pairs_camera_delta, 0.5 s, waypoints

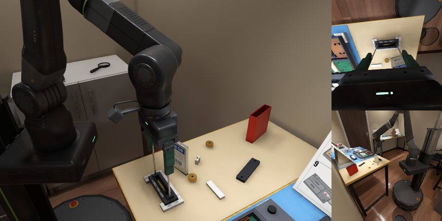R -15 112 575, 5 86 51, -46 -43 78, 87. Base. Camera 504, -4 -86 -51

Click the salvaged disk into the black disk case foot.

position x=+1 y=+1 z=+2 rotation rx=-0.2 ry=-0.3 rz=+0.5 grip=-12 | base forward=+0 left=+0 turn_left=+0.0
